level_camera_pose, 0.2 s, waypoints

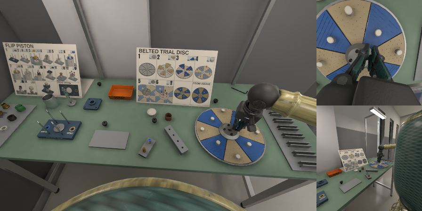R 371 553 399, 11 97 20, 88 0 -48, 8. Base. Head 17 47. Camera 611, 0 73 69, 100 0 0
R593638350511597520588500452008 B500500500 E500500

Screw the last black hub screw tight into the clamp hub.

R594638348518597513559500419000
